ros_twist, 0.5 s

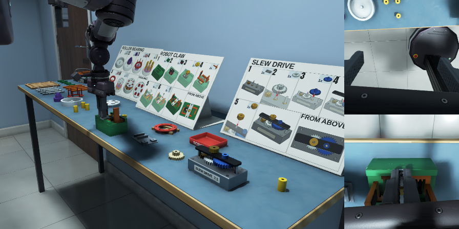R 394 65 73, 0 0 -100, -22 97 0, 5. L 348 376 383, 0 0 -100, 0 -100 0, 110. Base. Camera 82 -943 375, 49 82 -29, 86 -51 0

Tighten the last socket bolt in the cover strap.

right_twist: {linear: {x: 0.000, y: 0.000, z: 0.002}, angular: {x: 0.00, y: 0.00, z: 0.28}}
right_gripper: {position: 0.020}
left_twist: {linear: {x: 0.000, y: 0.000, z: 0.000}, angular: {x: 0.00, y: 0.00, z: 0.00}}
left_gripper: {position: 0.110}
cmd_vel: {linear: {x: 0.000, y: 0.000}, angular: {z: 0.000}}
